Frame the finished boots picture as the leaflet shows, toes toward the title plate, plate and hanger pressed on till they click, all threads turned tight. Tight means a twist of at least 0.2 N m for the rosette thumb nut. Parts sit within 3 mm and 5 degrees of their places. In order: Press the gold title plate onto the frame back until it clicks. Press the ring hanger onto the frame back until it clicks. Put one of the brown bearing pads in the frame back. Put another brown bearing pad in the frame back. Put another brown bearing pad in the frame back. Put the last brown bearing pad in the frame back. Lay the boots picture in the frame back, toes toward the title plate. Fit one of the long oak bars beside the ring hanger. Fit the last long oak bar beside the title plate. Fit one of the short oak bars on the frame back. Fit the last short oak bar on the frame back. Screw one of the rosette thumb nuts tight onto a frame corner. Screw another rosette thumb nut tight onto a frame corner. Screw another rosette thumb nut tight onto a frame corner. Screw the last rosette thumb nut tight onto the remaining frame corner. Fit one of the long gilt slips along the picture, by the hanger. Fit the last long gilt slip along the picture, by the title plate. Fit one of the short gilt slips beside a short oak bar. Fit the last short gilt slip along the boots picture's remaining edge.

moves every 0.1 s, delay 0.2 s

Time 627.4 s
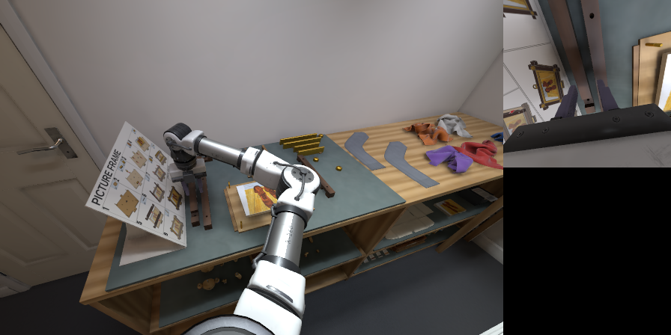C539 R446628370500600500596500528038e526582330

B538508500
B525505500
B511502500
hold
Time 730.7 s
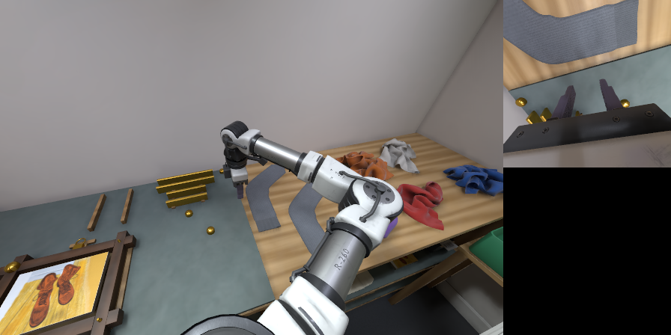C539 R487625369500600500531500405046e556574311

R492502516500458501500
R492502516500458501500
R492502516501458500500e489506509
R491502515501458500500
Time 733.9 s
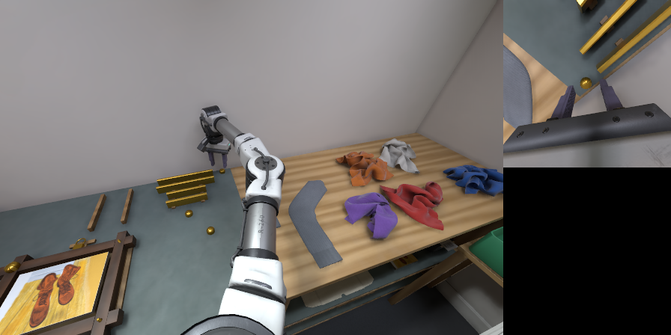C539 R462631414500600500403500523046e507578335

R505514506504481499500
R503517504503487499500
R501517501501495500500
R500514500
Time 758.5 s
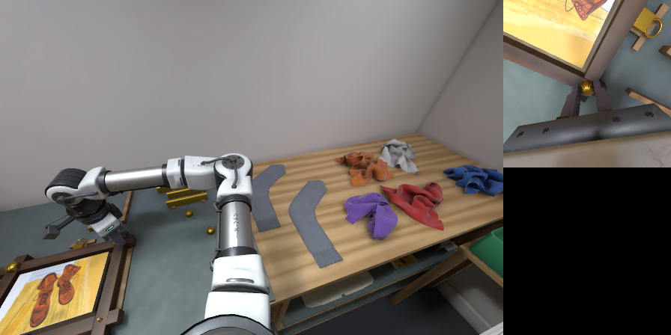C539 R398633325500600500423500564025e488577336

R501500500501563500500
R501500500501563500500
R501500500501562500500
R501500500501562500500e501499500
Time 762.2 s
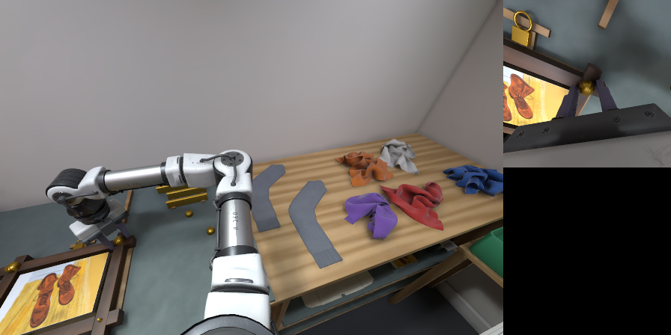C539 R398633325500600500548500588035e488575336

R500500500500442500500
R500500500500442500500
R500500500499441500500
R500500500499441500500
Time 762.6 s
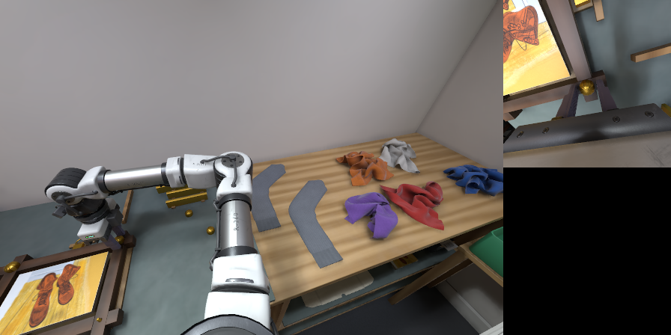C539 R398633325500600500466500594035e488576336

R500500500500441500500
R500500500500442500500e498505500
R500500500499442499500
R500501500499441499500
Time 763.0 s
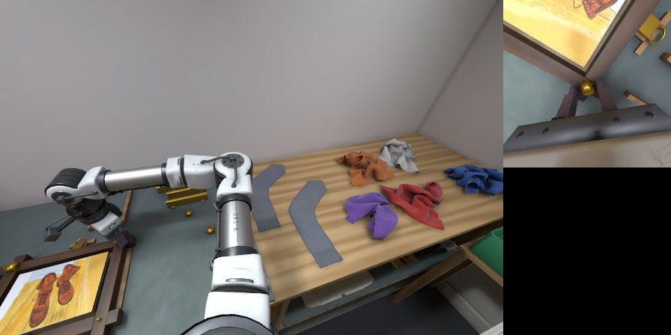C539 R398633325500600500407500537035e488576336

R500500500499441500500
R500500500500445500465
R500500500500465500500
hold
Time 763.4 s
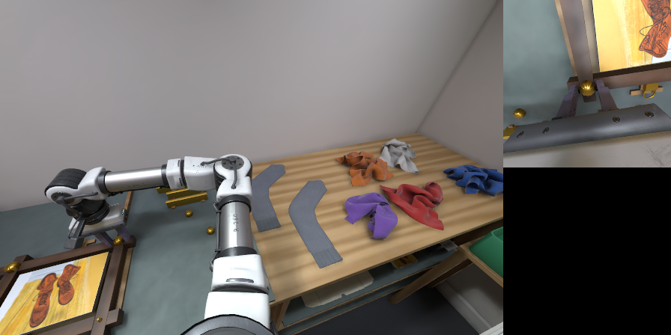C539 R398633325500600500411500455035e488578336

R500500500500498500500
hold
hold
R500500500500504500500
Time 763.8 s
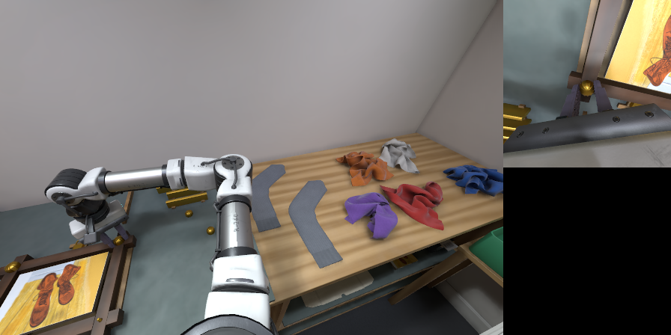C539 R398633325500600500429500430026e488578336

R500500500500522500500
R500500500500542500500e499503500
R500500500500553500500
R500500500501555500500
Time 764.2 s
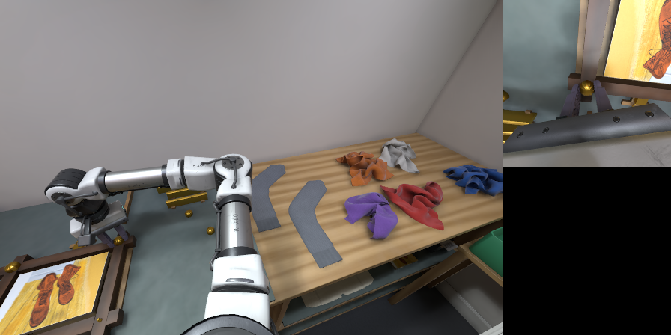C539 R398633325500600500416500446026e488578336

R500500500501555500500
R500500500501555500500
R500500500501555500500
R501500500501555500500
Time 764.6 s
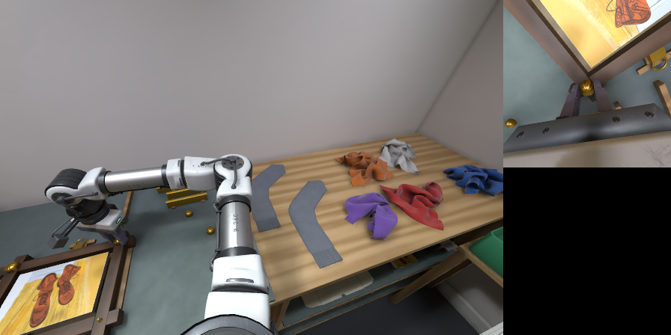C539 R398633325500600500402500522026e488578336

R501500500501555500500
R501500500501555500500
R500500500501555500500
R500500500501555500500e500500500
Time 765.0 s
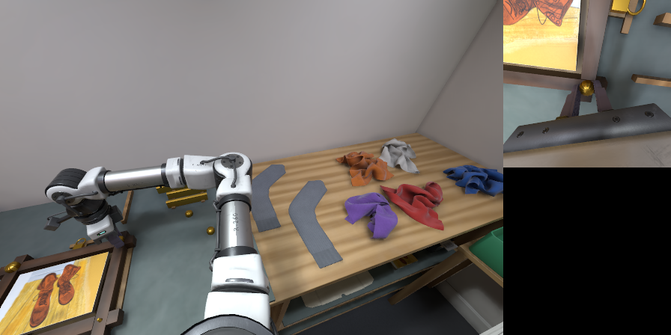C539 R398633325500600500447501585026e488577336

R501500500502555500500
R501500500502555500500
R501500500501555500500
R501500500501554499500
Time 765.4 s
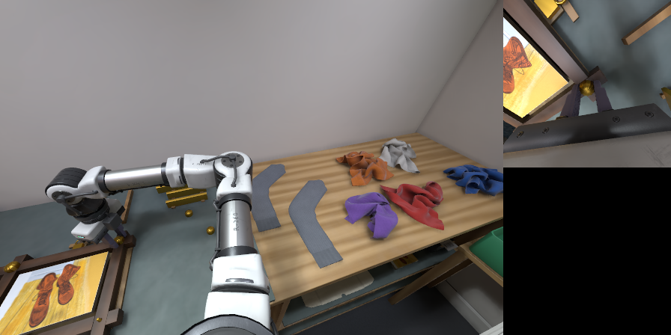C539 R398633324500600499523501597026e488576336

R501500500501549499500
R501500500501545499500
R501500500501542499500e499500500
R501500500501538499500
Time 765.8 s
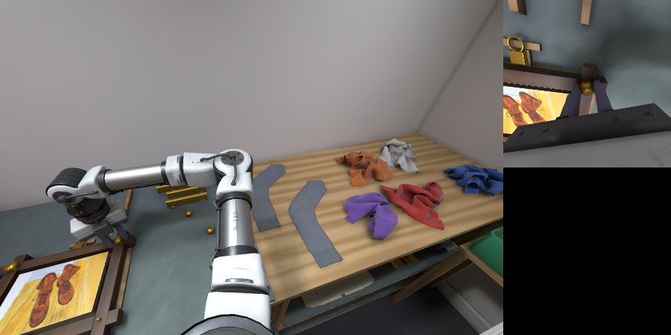C539 R398633325499600500582501557026e488574336

R501500500501525499500
hold
hold
hold
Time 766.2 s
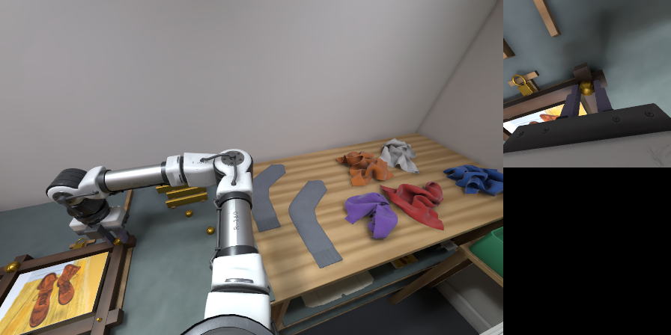C539 R398633325499600500599501515026e488574336

R501500500500500499510
hold
hold
hold
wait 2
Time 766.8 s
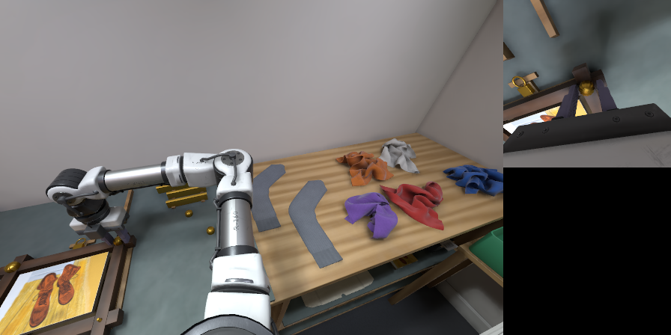C539 R398633325500600500599500515036e488574336

R499500500500489500500
R500500500500471500500
R500500500500467500464
R500500500500481500500
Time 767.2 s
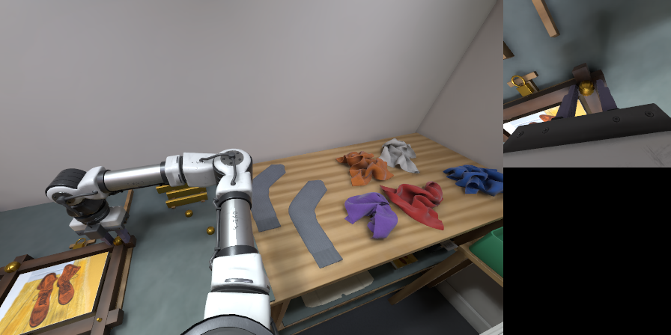C539 R398633325500600500598500520036e488574336

hold
hold
hold
hold
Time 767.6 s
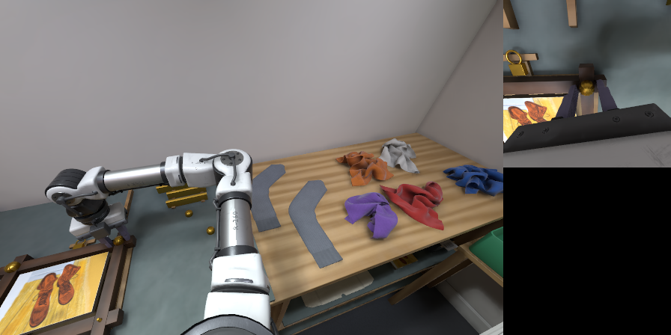C539 R398633325500600500588500548030e488574336

R500500500500508500500
R500500500500521500500
R500500500500524500500
R500500500500515500500
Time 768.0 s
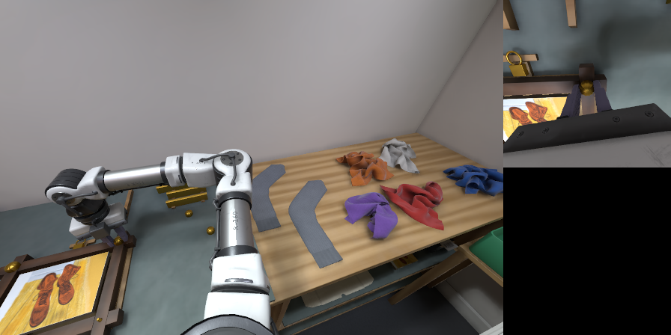C539 R398633325500600500590500545024e488574336

hold
hold
hold
R500500500500502500500
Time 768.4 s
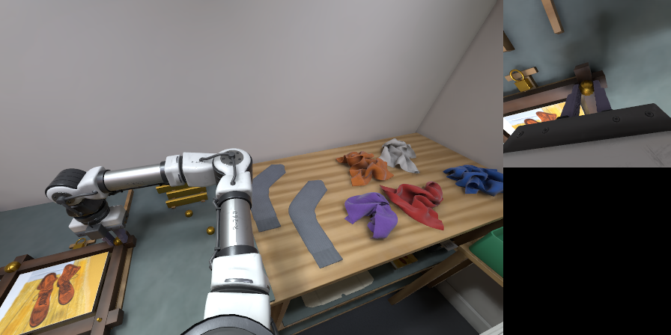C539 R398633324500600500597500524024e488574336

R500500500500514500500
R500500500500526500500
R500500500500521500500
hold
hold
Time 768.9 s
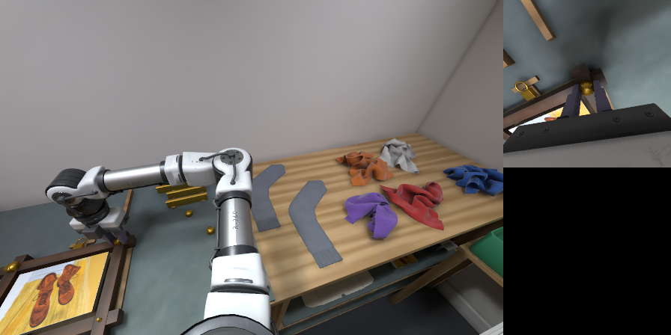C539 R398633324500600500600500502024e488573336

hold
R500500501500502499514
hold
R500500500501501500500
hold
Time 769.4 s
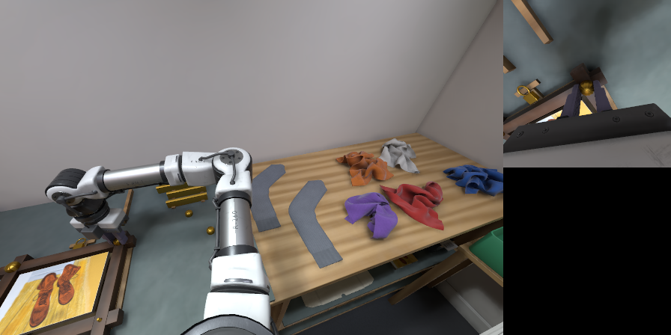C539 R398633324500600500600500499024e488573336

R501500500500500500500
hold
R500500500
hold
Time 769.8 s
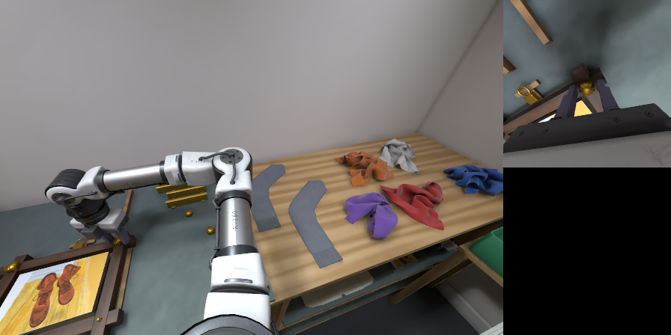C539 R398633325500600500600500498038e488573336

hold
R500492500
R501484501500500500508
R508477506
R515476512500497500500
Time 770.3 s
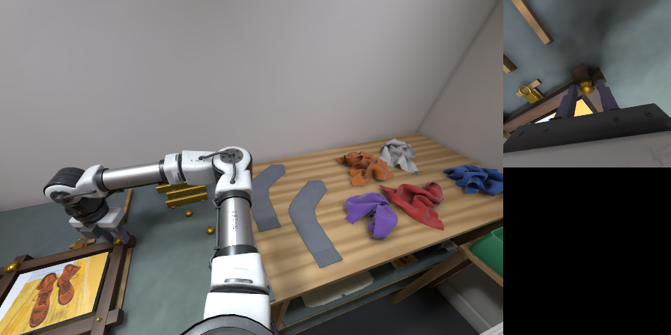C539 R398631324500600500600500498038e488572335

R520481515500483500500
R521489515499468500500e520502500
R523495517499460499500e522506500
R525497519500458500500e525506499
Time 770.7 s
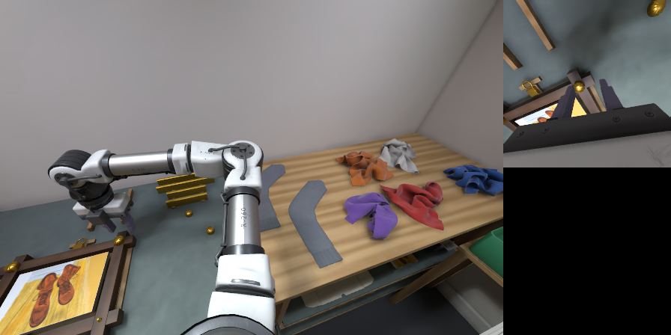C539 R405622329500600500599500514046e494568335

R529498521500458500500e529506498
R531499523500458500500e530507497
R532500524499458500500e530506496
R532501524499458499500e529506495
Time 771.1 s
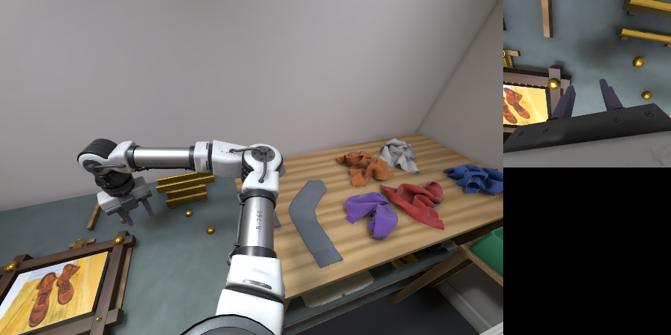C539 R416621337500600500574500568046e504570335

R531501523500458499500e525507495
R529502521500458500500
R525503519500459500500
R523507517500461500500
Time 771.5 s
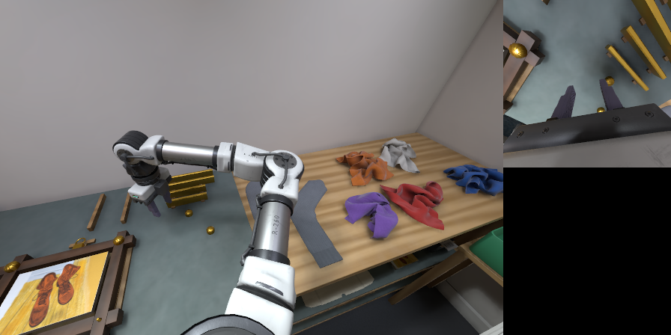C539 R427621346500600500529500596046e516573333

R521512516500471500500
R520517515500483500500
R514519510500493500500
R506517504
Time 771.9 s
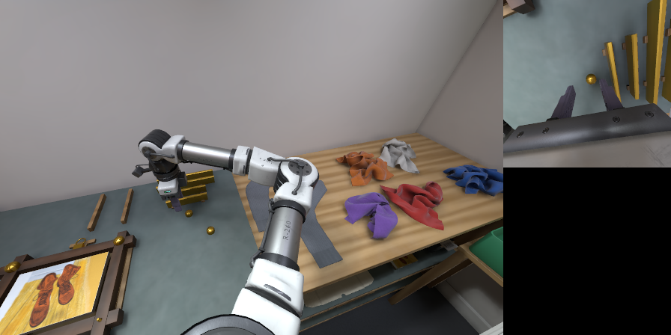C539 R438625354500600500475500597046e524577331

R501511501
hold
R500500500
hold
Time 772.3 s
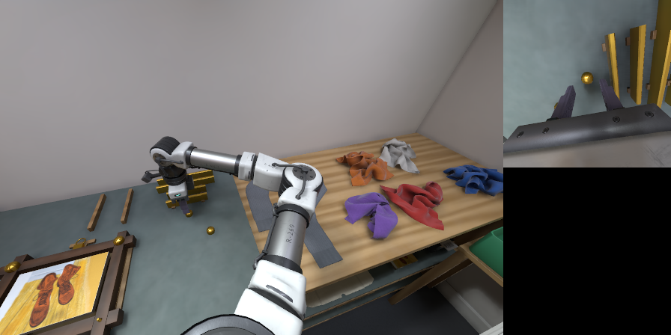C539 R441631356500600500471500596046e527580330

hold
hold
R500502500499493500500
R500504500499486500500
R500506500500478500500
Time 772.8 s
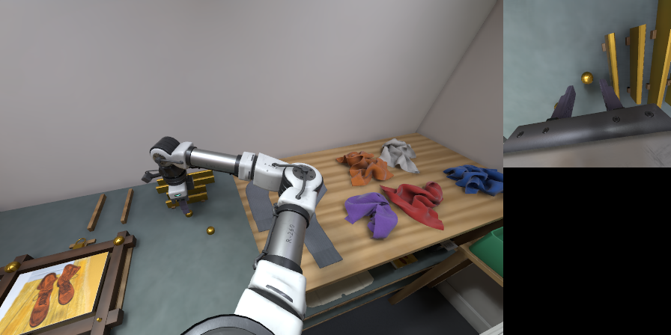C539 R441631356500600500471499596046e527580330

R499508500500473500500
R499510500500472500500
R500511500499475500500
R500514500499484499500e500509500
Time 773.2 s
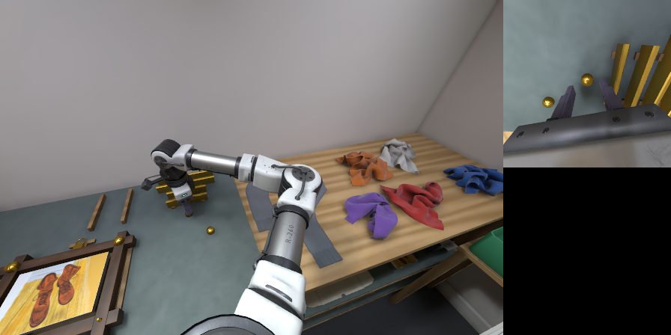C539 R441634356500600500441500581046e527581330

R500516500e499512500
R500515500
R500511500
hold
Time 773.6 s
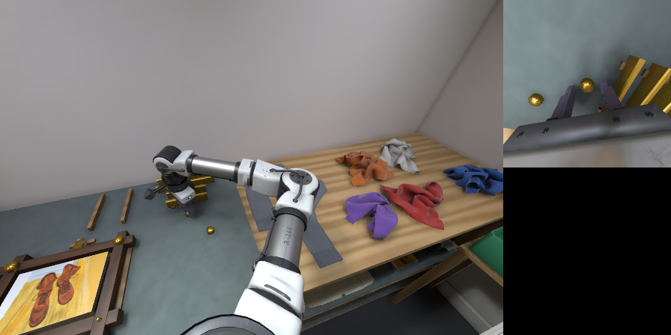C539 R441640356501600499427501568046e527585330

R500502500
hold
hold
R500500500500500501460
R500500500500500501460
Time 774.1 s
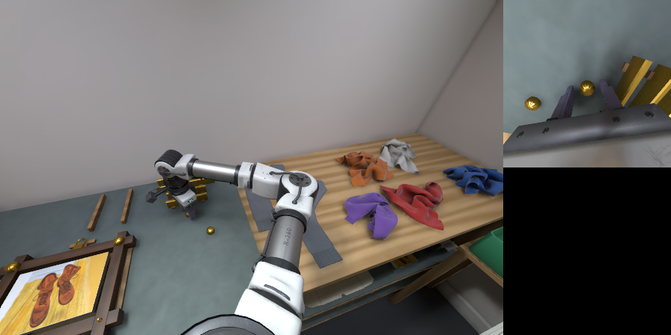C539 R441642356501600499427501568046e527586330

R500500500500500500460
hold
R500500500500500500465
hold
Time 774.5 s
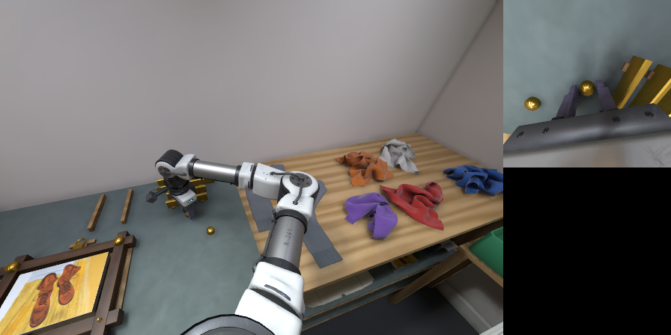C539 R441642356500600499427501568028e527586329

hold
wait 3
R499492499
R498485496500499500500
R495482487500494500500
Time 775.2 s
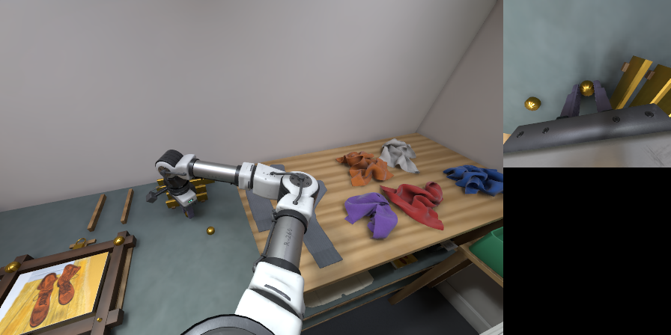C539 R441642356500600499427501568025e527586329

R492484478500487500500
R489487472500475500500
R488491469500464500500
R486494465500458500500
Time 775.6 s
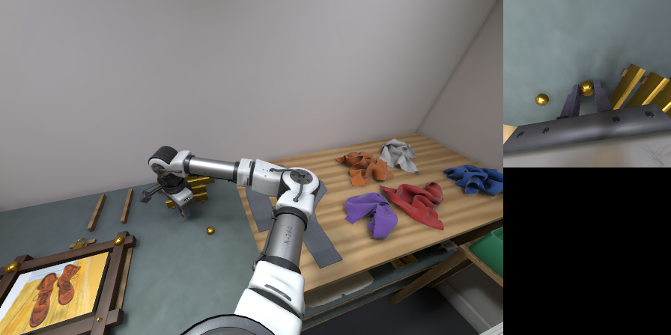C539 R439636351500600500421500561025e527583330

R485495461499457500500
R484496458499458499500e485500506
R483496457500458500500e482501507
R483496457500458500500e480500506
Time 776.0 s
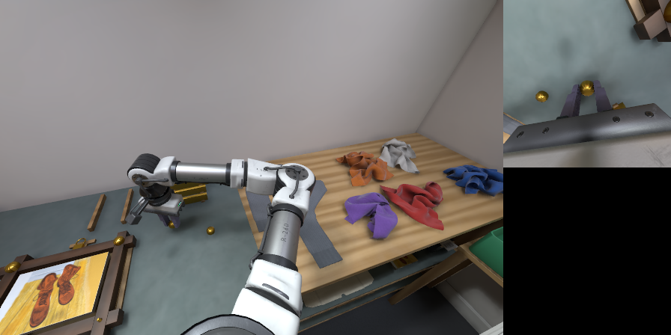C539 R433633337500600500400500510025e523581331

R483495457499458500500e477500506
R483496457499457500500
R483497457499457500500
R483497457500458500500
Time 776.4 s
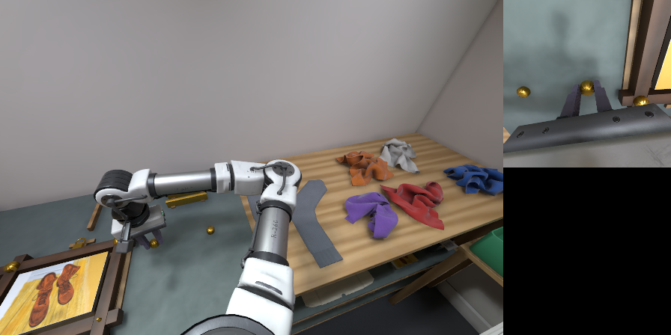C539 R426631319501600501413501451025e515581334

R483496457500458500500
R483496456499458500500
R483496456499458500500
R483496457499458500500e458503500
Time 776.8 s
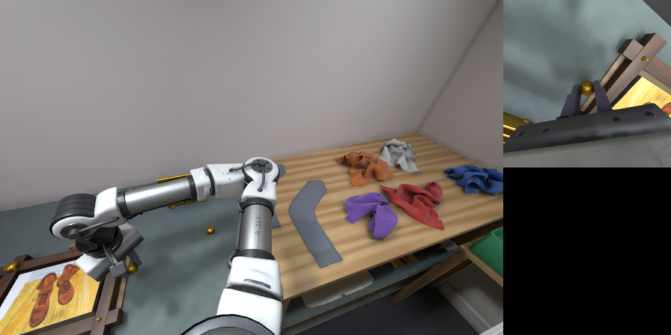C539 R420630303500600501451501413025e502580336

R484496459499459500500
R487497465499466500500
R490498475500475500500
R495499487500487500500
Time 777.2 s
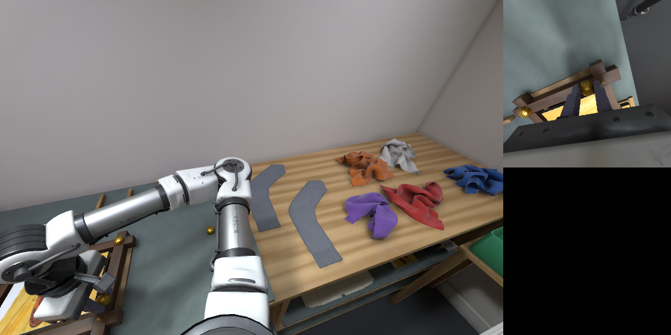C539 R412628283500600500517500402025e485580336

R498499496
hold
hold
hold
